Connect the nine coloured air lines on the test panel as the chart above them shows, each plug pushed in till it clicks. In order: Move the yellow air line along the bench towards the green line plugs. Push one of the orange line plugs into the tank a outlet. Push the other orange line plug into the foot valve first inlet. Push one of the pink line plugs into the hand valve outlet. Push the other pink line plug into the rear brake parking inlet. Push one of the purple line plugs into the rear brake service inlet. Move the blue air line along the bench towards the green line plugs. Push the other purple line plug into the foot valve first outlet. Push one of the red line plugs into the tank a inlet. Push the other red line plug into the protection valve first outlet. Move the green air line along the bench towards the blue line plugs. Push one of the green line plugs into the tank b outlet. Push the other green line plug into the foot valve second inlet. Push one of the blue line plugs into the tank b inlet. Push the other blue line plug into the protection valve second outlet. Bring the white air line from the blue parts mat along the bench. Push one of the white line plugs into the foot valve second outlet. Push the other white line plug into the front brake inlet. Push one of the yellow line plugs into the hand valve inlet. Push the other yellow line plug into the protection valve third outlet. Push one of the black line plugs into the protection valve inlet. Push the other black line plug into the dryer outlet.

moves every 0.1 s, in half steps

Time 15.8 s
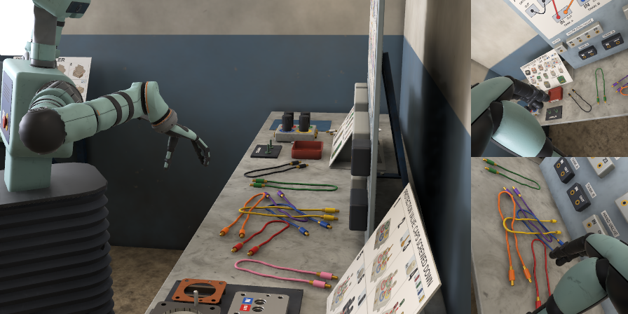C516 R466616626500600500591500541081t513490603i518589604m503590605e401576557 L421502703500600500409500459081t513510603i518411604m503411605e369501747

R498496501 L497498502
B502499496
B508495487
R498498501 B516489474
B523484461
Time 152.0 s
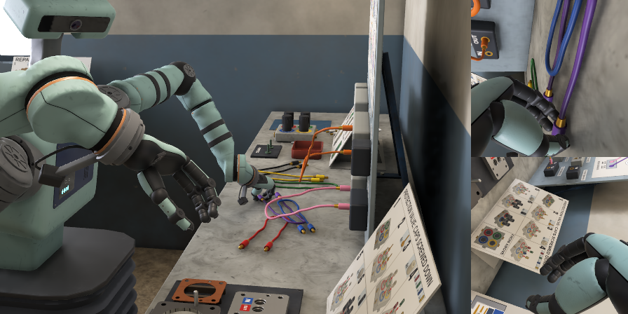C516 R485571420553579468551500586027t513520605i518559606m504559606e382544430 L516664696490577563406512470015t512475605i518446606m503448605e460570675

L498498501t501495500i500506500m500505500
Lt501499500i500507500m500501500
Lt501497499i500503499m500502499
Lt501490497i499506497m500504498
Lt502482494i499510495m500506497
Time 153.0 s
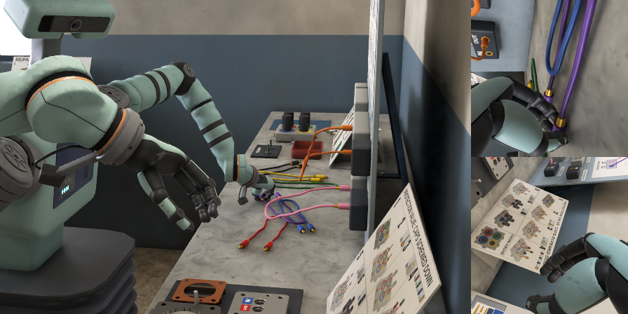C516 R485571420553579468551500586027t513520605i518559606m504559606e382544430 L516664696490577563406512470008t512472604i518450605m503452606e460570675

Lt502480492i499513495
hold
L498498501
L498496501t503481493m501508496
L497486499t503484495i499511496m501507497
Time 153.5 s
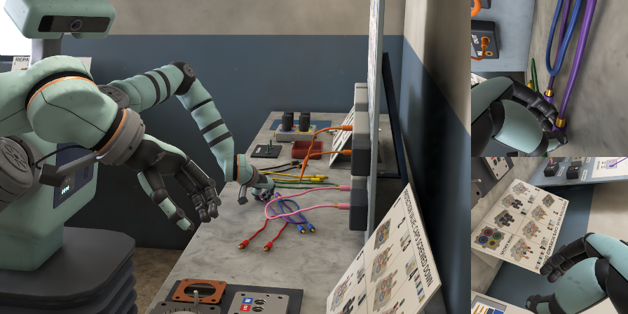C516 R485571420553579468551500586027t513520605i518559606m504559606e382544430 L516664696490577563406512470008t512471604i518450605m503451606e459570675

L497470495t502487496i499509497m500506498
L499442482
L500418469t502486495
L508410455t502485495i499510496m501506497
L514414445t502483494i499511496
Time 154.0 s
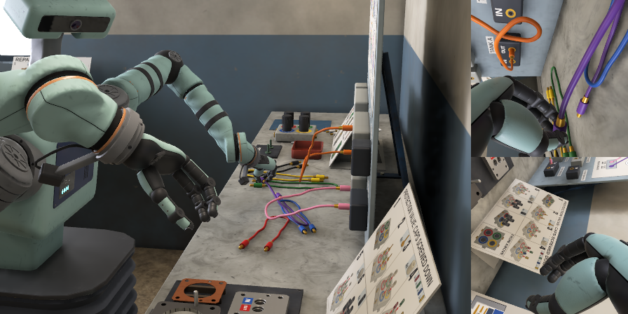C516 R484571420553579468551500586027t513520605i518559606m504559606e382543430 L518645687490578562405512470008t512472605i518450605m503452606e452563678

L519418438t502481493i499513495m501507496
L521422434501500502500
L523428428499508503500
L522432424500518504500e511484491
L521436422499532510500e505482492
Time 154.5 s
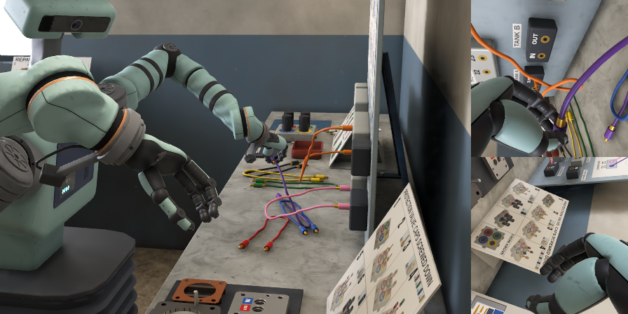C516 R485571420553579468551500586027t513520605i518559606m504559606e382543430 L524626668494577563403509480008t512471605i518450605m504452605e451559677

L522440419498548513500e495486499
L523446417498554513500e496488498
L523452414501556513500
L523458410502556515500
L522462408502556515500
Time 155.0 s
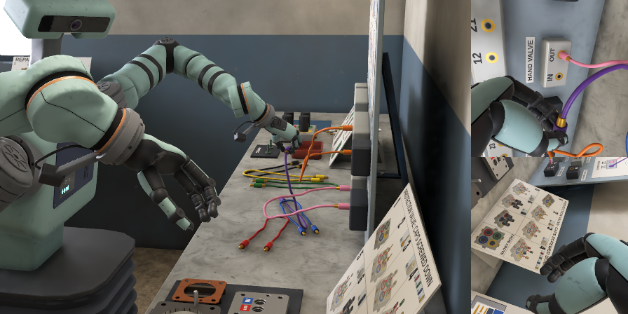C516 R485571420553579468551500586027t513520605i518559606m504559606e382544430 L532613644516577561405495530008t512471605i518450605m504452605e452555675

L523470405503556512500
L522478403504556511500
L519486403507556512500
L519494403509558511500
L519504403508558509500
